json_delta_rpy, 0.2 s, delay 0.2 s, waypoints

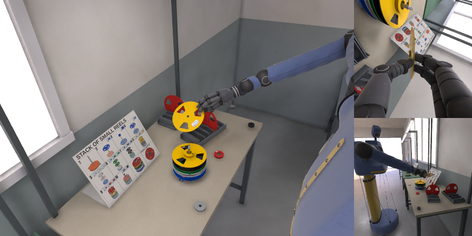R 718 -407 285, 65 67 -35, -1 47 88, 0, tips 0 -9 176, 15 9 177, -15 9 178. Base. Camera 208 611 1040, 45 -68 -58, -85 -52 -4

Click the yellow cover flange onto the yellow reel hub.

{"arm": {"position": {"x": -56.7, "y": 87.7, "z": -38.2}, "rotation": {"roll": 23.7, "pitch": -1.1, "yaw": 0.9}, "thumb": {"thumb_x": 0.0, "thumb_y": 26.8, "thumb_z": -16.3}, "index": {"index_x": 0.0, "index_y": -21.1, "index_z": -10.8}, "middle": {"middle_x": 0.0, "middle_y": -21.2, "middle_z": -10.9}}, "base": {"forward": -0.1, "left": 0.0, "turn_left": 0.0}}
